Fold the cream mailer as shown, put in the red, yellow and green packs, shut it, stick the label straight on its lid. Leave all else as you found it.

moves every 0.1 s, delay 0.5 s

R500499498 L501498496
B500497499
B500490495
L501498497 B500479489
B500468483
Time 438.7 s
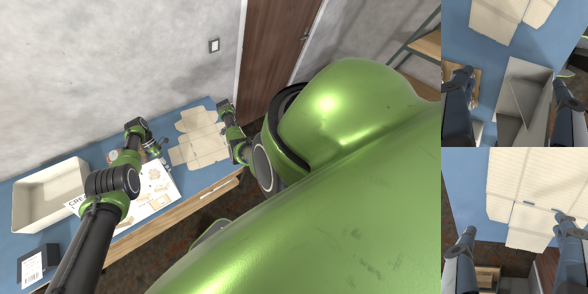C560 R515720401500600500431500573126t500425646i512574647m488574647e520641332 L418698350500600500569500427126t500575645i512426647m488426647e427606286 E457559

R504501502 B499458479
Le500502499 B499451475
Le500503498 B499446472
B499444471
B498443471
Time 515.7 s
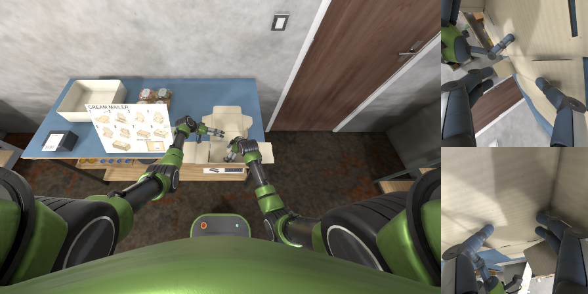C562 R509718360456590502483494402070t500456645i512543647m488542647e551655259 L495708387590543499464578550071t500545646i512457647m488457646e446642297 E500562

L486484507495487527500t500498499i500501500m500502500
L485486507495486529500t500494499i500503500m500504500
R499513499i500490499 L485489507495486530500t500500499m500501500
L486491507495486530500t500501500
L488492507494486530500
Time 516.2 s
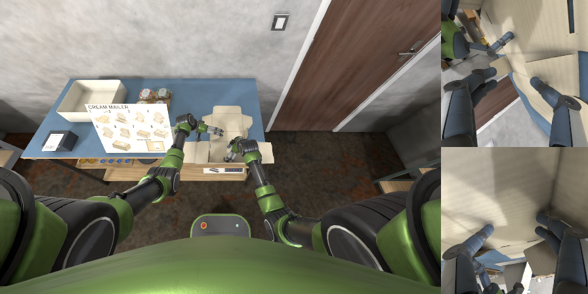C562 R509718360456590503483495402070t500456646i512543647m488542647e551655259 L494706387587550502456576548055t500535646i512463647m488464646e446643295 E500562

L489492506494486530500
Ri500493500 L490493506494486530500
Rt500491500i500494501 L492492506495487530500
L494492507495487530500
Ri500495501 L496492507495488528500
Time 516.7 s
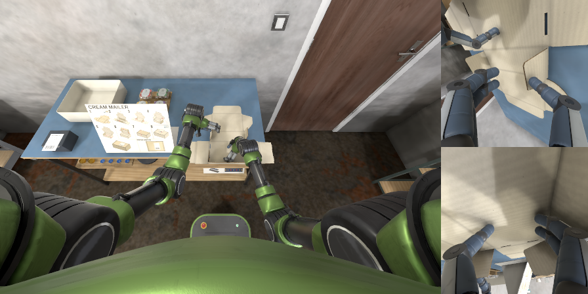C562 R509718360456590503483495402068t500457646i512541646m488542647e551655259 L487701390556582512419551530049t500533645i512467647m488467647e451644294 E500562

L497493506496489523500
Ri500496501 L498494504497492516500
Rt500490500i500496501 L498497502498496509500
Ri500497501 L498499501499498504500
L499500501
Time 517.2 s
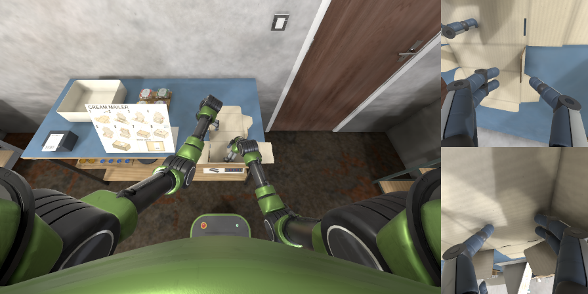C562 R509718360456590503483495402068t500456645i512540646m488542647e551655259 L482698392516598512402515510050t500534645i512467647m488467647e460637302 E500562

hold
Rt500489501i500498502
Lt500499500i500502500m500502500
Ri500499502 L499503500500500498500t500495500i500505500m500505500
L497506499501500496500i500505500
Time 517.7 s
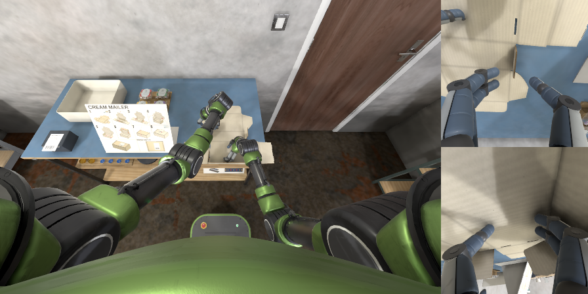C562 R508718360456590503483495402068t500457645i512541646m488542647e550655259 L481696393497600509400497501050t500534645i512467647m488467647e467630309 E500562

Ri500500501 L496513499501500494500t500495500i500505500m500505500
Rt500488500 L496518500t500499500i500501500m500501500
Ri500501501 L497524500501501497500t500493499i500506499m500506499
L499526501t500499500i500501500m500501500
Ri500502501 L500525500t500493499i500506499m500506499
Ri500502500 L501520501t500501500i500501500m500500501
Rt500487499 L500514500
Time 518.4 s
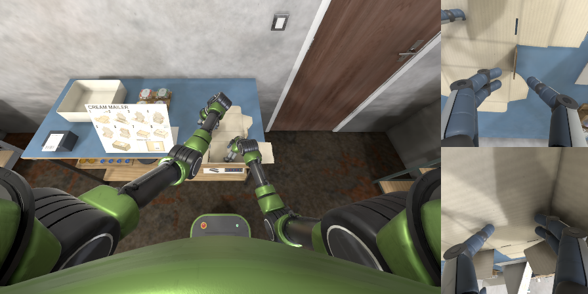C562 R508718360456590502483494402067t500457646i512541647m488542647e550655259 L480698393500600510400500501040t500529645i512472647m488472647e466631308 E500562

Ri500503500 Lt500503501
Lt500501501
Ri500503501 L500501501i500499500
hold
Rt500489500i500504501
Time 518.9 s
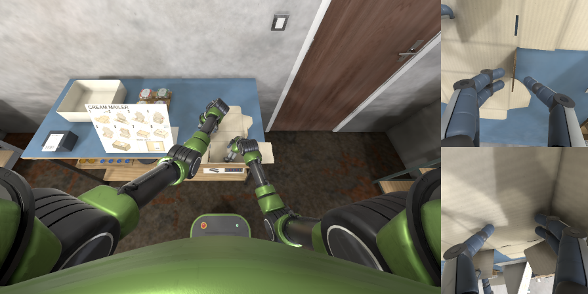C562 R509718360456590502483494402068t500457646i512541647m488542647e550655259 L480706393503599511400502502031t500524645i512476646m488476646e466630309 E500562

hold
Ri500504502 Lt500495500i500504501m500506500
hold
Rt500490501i500505502 Lt500494500i500505500m500506500
Lt500494500i500506500m500506500
Lt500495500i500506500m500506500
Rt500490500 Lt500494500i500506500m500506500
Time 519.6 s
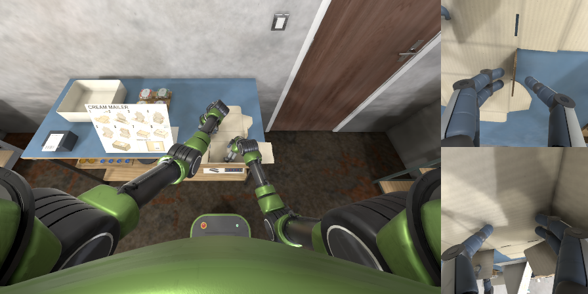C562 R508718360456590502483495402070t500455645i512542646m488542647e550655259 L480709393503599511400502502034t500526646i512475646m488475647e466630309 E500562

Ri500505501 Lt500494500i500506500m500506500
Lt500494500i500506500m500506500
Rt500491500 Lt500494500i500506500m500507500
Ri500506501 Lt500494499i500506499m500507499
Lt500494499i500506499m500506499
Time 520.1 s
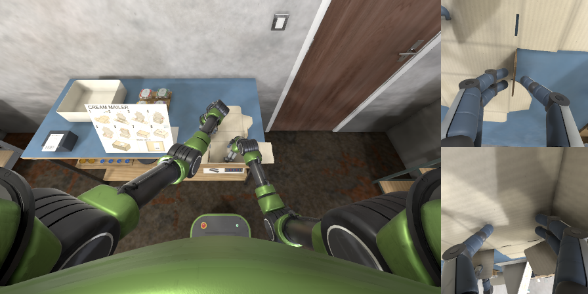C562 R508718360456590502484495402070t500455646i512542647m488542647e550655259 L480709393503599511400502502020t500518646i512481647m488482647e466630309 E500562

Lt500497498i500503498m500504498
Lt500492496i500506497m500507496
Rt500491500i500506501 Lt500488494i500509496m500510495
Lt500488494m500510495
Ri500506501
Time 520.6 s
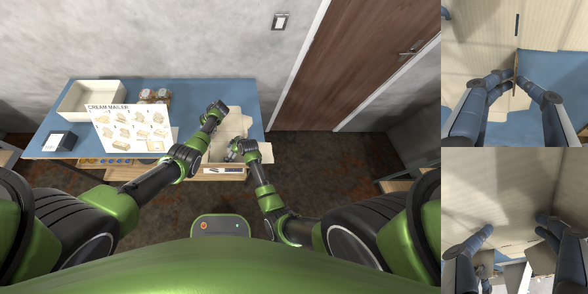C562 R509718360456590502484495402070t500455646i512542647m488542647e550655259 L480709393503599511400502502001t500509646i512491647m488492647e466630309 E500562

Rt500491500
hold
hold
Ri500507501
hold
hold
hold
Rt500491500
L499499500
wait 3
L500497495504500500500
L500495488508500500500
Rt500491500 L501494478513499501500
Rt500491500 L501494470515499503500
L502497465514497504500
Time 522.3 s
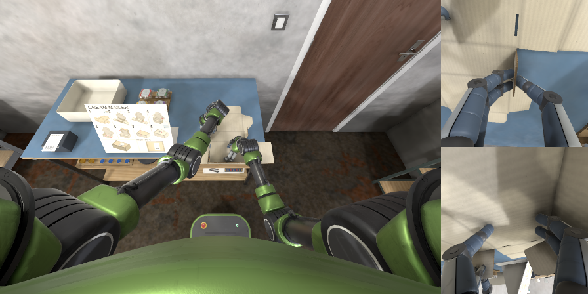C562 R509718360456590502484495402070t500456646i512543647m488542647e550655259 L480709393503599511400502502000t500508645i512492646m488493647e466630309 E500562

L503500463511494505500
L504505465507490503500
L506509469505486499500
L507511475504484494500
L508512480504482488500
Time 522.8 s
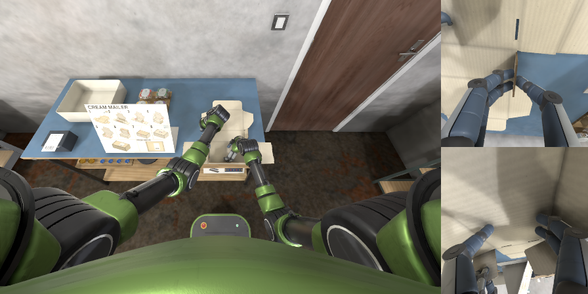C562 R509718360456590502484495402070t500456645i512543647m488542647e550655259 L481707388502597523400501502000t500508645i512492646m488493646e463639297 E500562

L507511485503484484500
L505511488503486480500t500490496i500509496m500511496
L503511489503489478500
L502512490503492477500
L500511490503496480500
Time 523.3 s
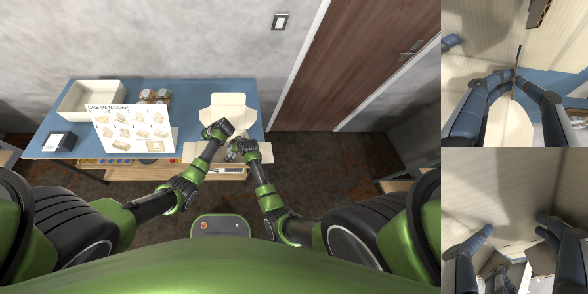C562 R508718361456590502484494401070t500456645i512543647m488542647e550655259 L482707377496594535401500488000t500507644i512492646m488492646e461647284 E500562

Ri500507501 L499510491503500484500t500491496i500510495m500513494
L498508493502502490500
hold
Ri500508501
hold
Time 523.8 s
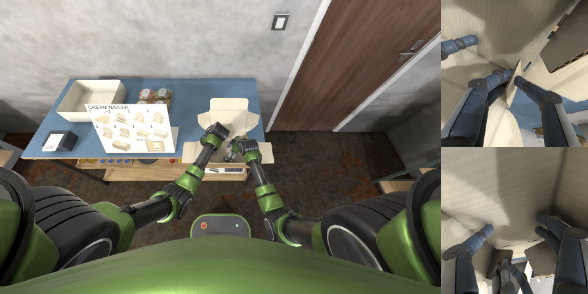C562 R509718361456590502484494401070t500456645i512543647m488542647e550655259 L485710372513590541408526471000t500506644i512492647m488491647e456650277 E500562

hold
Rt500492501 Lt500486493i500516492m500519491
L500504498t500482490i500519490m500522489
L500508498i500519489
Ri500508500 L500514498m500523488
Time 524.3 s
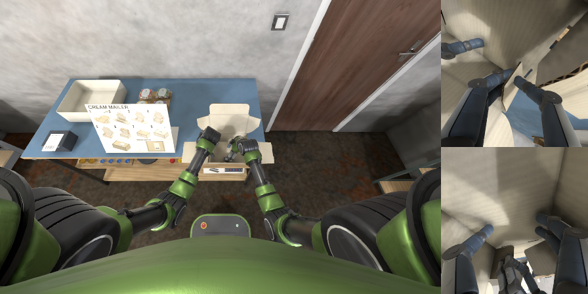C562 R509718361456590502484494402070t500456645i512543647m488542647e550655260 L485712371525586545412540473000t500506644i512492647m488491647e452652272 E500562

L500520498t500483491
R499512496t500492500 L500525499
R499507497 L499527501t500485493i500522488
R499500498498500500500 L499526502t500484491i500520490m500521490
R500488501499500500500 L498525501
R501473504501501500500t500497500i500498500 L499522500t500488495
R503455507504504501500t500503500i500496500
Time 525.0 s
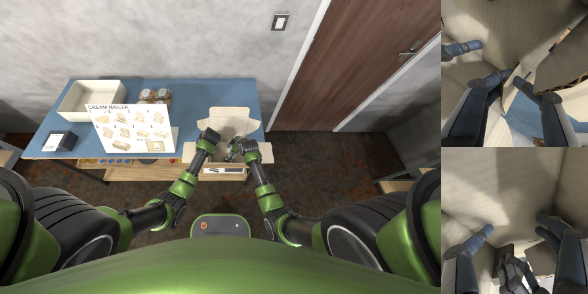C562 R509718361456590503483495402070t500455646i512544646m488542647e550655260 L485714371526586545413540473000t500504642i512491647m488491647e452652272 E500562

R505445506507508503500t500506500i500494500 Lt500492498
R507438506509512504500t500506500
R508435507511514505500i500497500
R508433508511515506500t500502500 L500515499497501501500
R508434508511515506500
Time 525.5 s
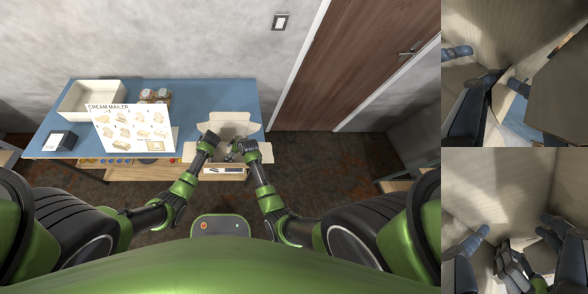C562 R509715360456590503483495402080t500449646i512550647m488542647e551655259 L485718371526585545413541473000t500496636i512484648m488487648e452652272 E500562

R507439508510514506500
R506448507509512506500
R505462508507508504500
R504476511504505503500
R502489519
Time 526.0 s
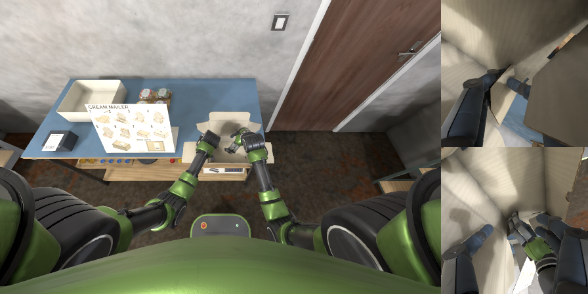C562 R511691363454586521469506405071t500455646i512544647m488542647e552655253 L485718371526585546413542473000t500496637i512484648m488487648e452652272 E500562

R501497528
R500502534
R500504537
R500507537
R500509536
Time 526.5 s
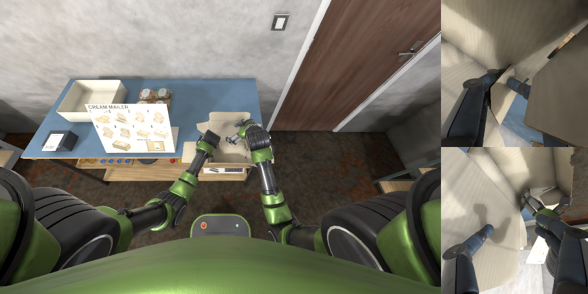C562 R514671366452579538454514412070t500455646i512544647m488542647e553655251 L485718371526585545413541473000t500496637i512484648m488487648e452652273 E500562

R500509531
R501508524
R501505515t500498499
Rt500497499
R500501500
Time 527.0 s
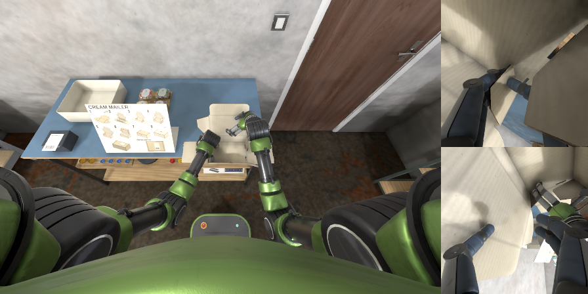C562 R514670377452579538453514413069t500457646i512543647m488542647e550654262 L485718371526585545413541473000t500496637i512484648m488487648e452652273 E500562

R500499492t500496500
R500497480t500496500
R500494470
R499493463t500497501
R499492461
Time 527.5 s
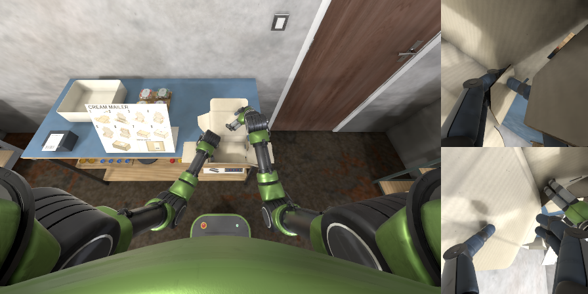C562 R514673386452579538453514413067t500458645i512543647m488542647e549653269 L485718371526585545413541473000t500496637i512484648m488487648e452652272 E500562

R499493468
R500495477t500501500
R500498488500500500500t500502500
hold
Rt500502500
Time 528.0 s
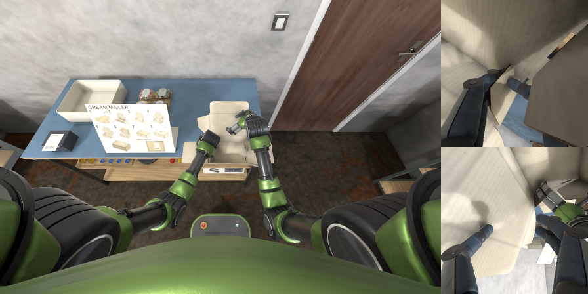C562 R514671380452579539453514413071t500455645i512543647m488542647e550654261 L485718371527585545413541473000t500496637i512484648m488487648e452652272 E500562

hold
hold
hold
hold
R499502503
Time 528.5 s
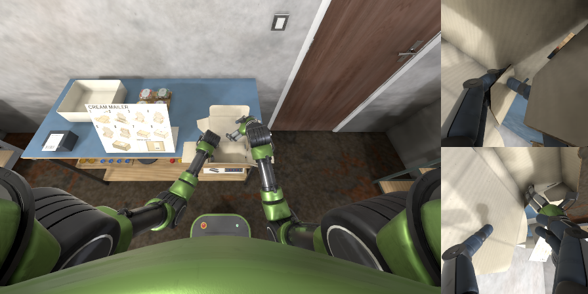C562 R514669369452579539453514413071t500455646i512543647m488542647e552655253 L485718371527585545413541473000t500496637i512484648m488487648e452652273 E500562

hold
R499502503
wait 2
R502503499497502503500t500508500i500492500m500492500
R505505496493505507500t500512500i500488500m500488500
R509510489487511513500t500512500i500488500m500488500
R514514483481516519500t500512500i500488500m500488500
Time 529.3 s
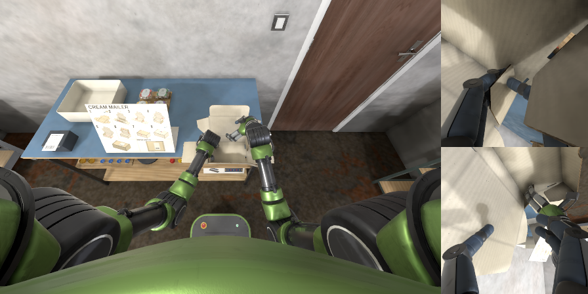C562 R514669369452579539453514413070t500456646i512543647m488542647e552655253 L485718371526585545413541473000t500496637i512484648m488487648e452652272 E500562

R518518477475521525500t500503499i500497499m500498499
R520520473471524528500t500511497i500491498m500491498
R521522471469526530500t500502500i500498500m500499500
R521523469468526530500t500509498i500493499m500493499
R521523469468527531500t500499501i500499501m500499501
R521523469468527530500t500505499i500496499m500496499
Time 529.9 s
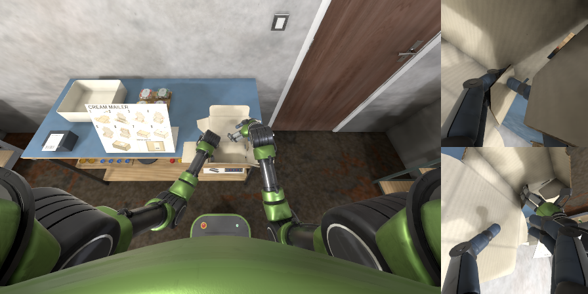C562 R515671367448578536446503416047t500467646i512532647m488531647e552655252 L485718371527585545413541473000t500496637i512484648m488487648e452652272 E500562

R521524469468527530500t500497502i500501501m500501501
R520524470468527530500t500498501
R520525471468527530500i500501501
R519525472468527529500
R518525473467527529500
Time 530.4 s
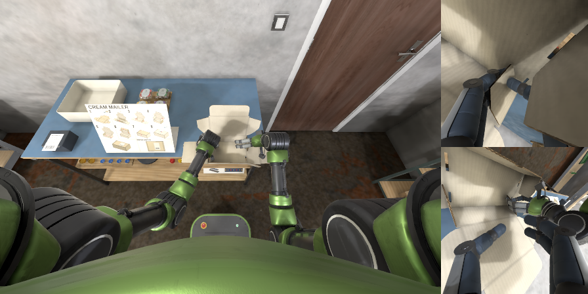C562 R524679354428563528433444452029t500478644i512523646m488523646e553655247 L485718371526585545413541473000t500496637i512484648m488487648e452652273 E500562

R517525474467528528500
R516525475467528528500
R515526477467529527500
R514526480467529526500
R513526482467529525500
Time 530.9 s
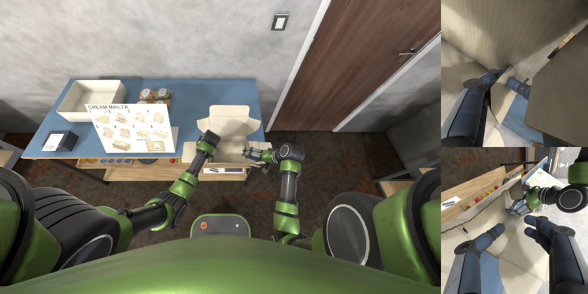C562 R532688341416543534457410508032t500475645i512524647m488524647e550655241 L485718371526585545413541473000t500496637i512484648m488487648e452652273 E500562

R511526486466530524500
R510526489466531523500
R508526494465531521500
R506525497464531519500
R505524501464530517500
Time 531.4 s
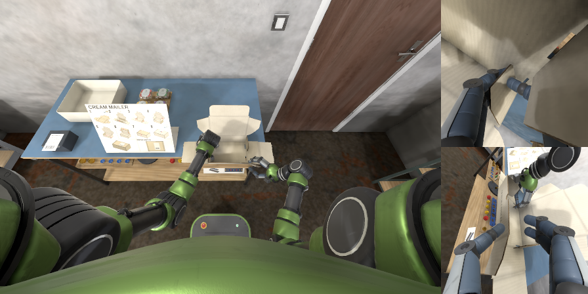C562 R539698331420529552507418557032t500475645i512524647m488524647e546654237 L485718371526585545413541473000t500496637i512484648m488487648e452652273 E500562

R503521504466528515500
R503517510471522512500
R502512517478515509500
R501507528487505505500
R498504536494497502500
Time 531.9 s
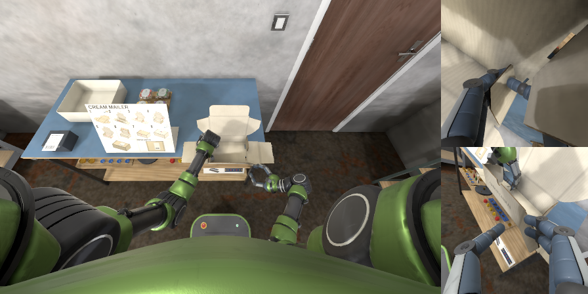C562 R543708327436535568556461573032t500475645i512524647m488524647e543654236 L485718371526585545413541473000t500496637i512484648m488487648e452652273 E500562

R492501538498491500500
R484499535499488500500
R474498526499488500500
R465496517500489500500i500501500
R459496508500490500500
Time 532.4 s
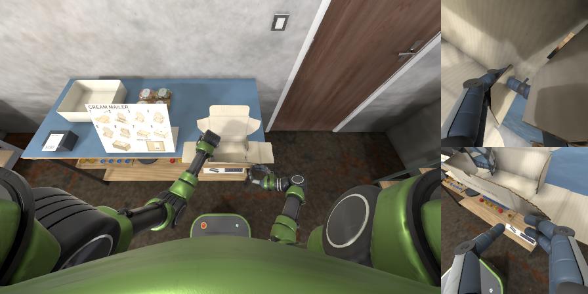C562 R544715331448552568579498561031t500475645i512524647m488524647e545654237 L485718371526585545413541473000t500496637i512484648m488487648e452652273 E500562

R458496501500491500500
R463497499500493500500
R471499498500495500500i500497500
R482500499500497500500i500499500
Rm500497499
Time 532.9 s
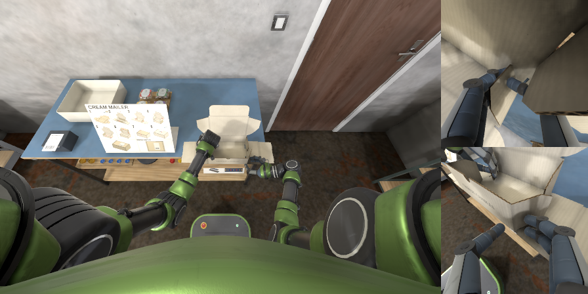C562 R537715343440553559570500571032t500475645i512525647m488524647e552655249 L485718371526585545413541473000t500496637i512484648m488487648e452652272 E500562

Rm500496499
hold
Rm500496499
hold
hold
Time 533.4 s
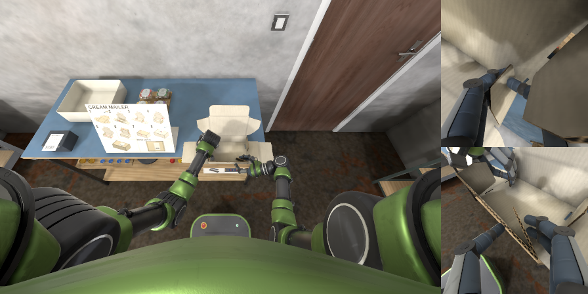C562 R524713343435553554563499578033t500475645i512524647m488526647e552655248 L485718371526585545413541473000t500496637i512484648m488487648e452652273 E500562

Rm500497500
Rt500493500i500507500m500504500
Rt500484500i500515500m500515500
Rt500479500i500521500m500525499
Rm500524499
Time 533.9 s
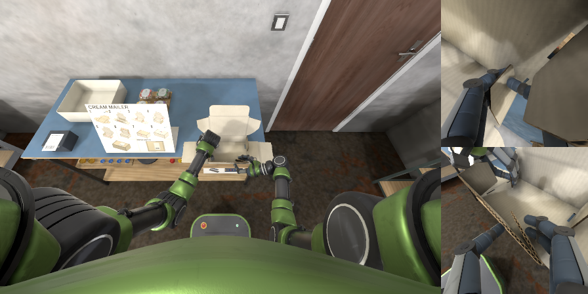C562 R523713343434553553563499578032t500475645i512524647m488525646e552655248 L485718371526585545413541473000t500496637i512484648m488487648e452652273 E500562

Rm500519498
Rm500508499
R502500501m500497501
R508500501m500493501
R519501502500501500500
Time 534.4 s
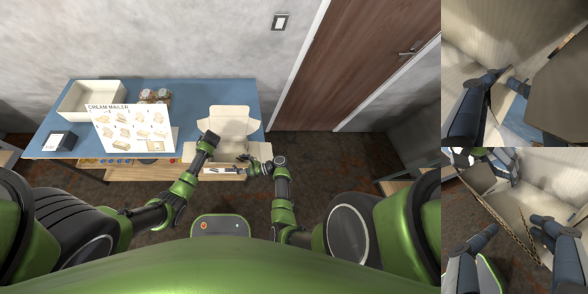C562 R523713343434553553563499578058t500462646i512537647m488537647e552655248 L485718371526585545413541473000t500496637i512484648m488487648e452652273 E500562

R533501502500502500500
R542501502502502499500m500498500
R544502500506503497500
R538505497513503494500
R529508493520503491500
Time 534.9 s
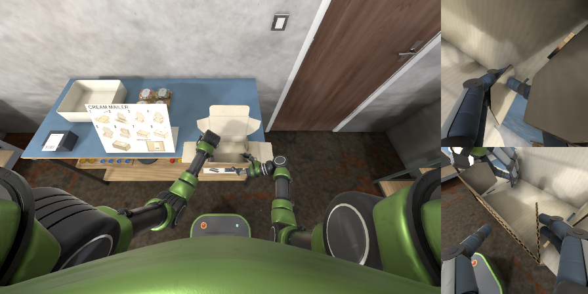C562 R524713343434553553563499578078t500453645i512546647m488550646e552655248 L485718371526585545413541473000t500496637i512484648m488487648e452652273 E500562

R521511490527502488500
R517512489530502485500
R517514488532502483500
R517515489532502482500
R518517489532501481500
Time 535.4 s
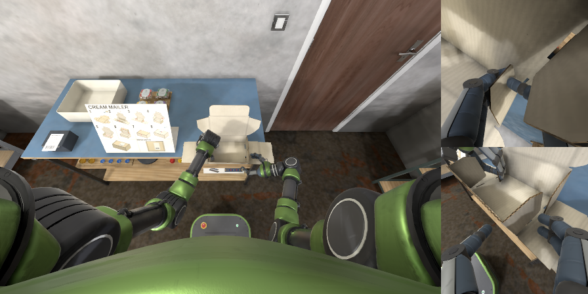C562 R539714343437551559565493576076t500453645i512546647m488546646e552655250 L485718371526585545413541473000t500496637i512484648m488487648e452652272 E500562

R518519490530500480500
R518521491529499479500
R519522492528498477500
R519524493527498475500
R520526495525497473500
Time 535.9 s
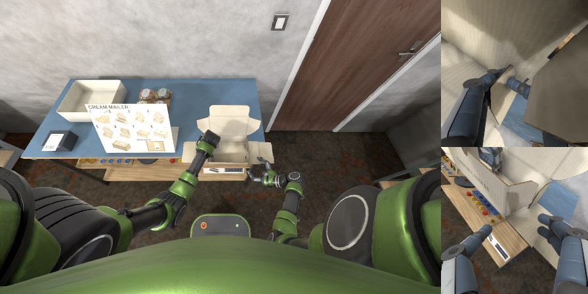C562 R547718339447534578562452563076t500453645i512546647m488546646e547654240 L485718371526585545413541473000t500496637i512484648m488487648e452652273 E500562

R521529497522497471500
R521531501520496470500
R522533503517495468500
R522533506515494468500
R521532508512494469500
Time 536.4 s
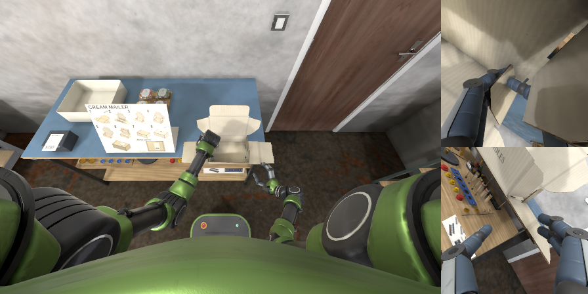C562 R555725335453513587541416535076t500453645i512546647m488546646e543654239 L485718371526585545413541473000t500496637i512484648m488487648e452652273 E500562

R517528509509494472500
R513521513506495478500
R508512520503497486500
R504504527
R502500528500500497500
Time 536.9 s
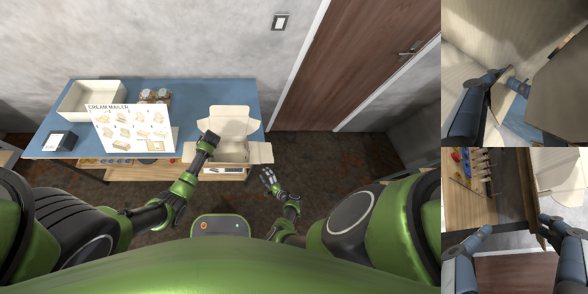C562 R564737335452508587501400509076t500453645i512546647m488546646e548655245 L485718371526585545413541473000t500496637i512484648m488487648e452652273 E500562

R500498523500500499500
R500499514
hold
hold
hold
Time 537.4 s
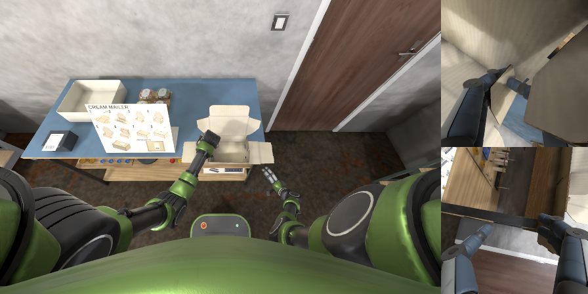C562 R569745341450513585473404499076t500453645i512546647m488546646e555655252 L485718371526585545413541473000t500496637i512484648m488487648e452652273 E500562

R500496501498499504500
R500490502496498510500
R500481502494495518500
R499475503492494525500
R500470503490492529500
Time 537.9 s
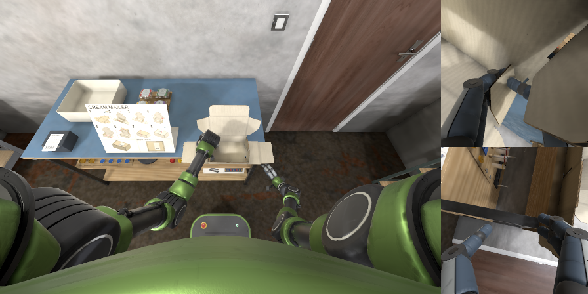C562 R569744346450514585472404499076t500453645i512546647m488546646e557655255 L485718371526585545413541473000t500496637i512484648m488487648e452652273 E500562

R499467503489493530500
R496465502484495527500
R492463502479498523500
R487461501474500519500
R485460500471502516500
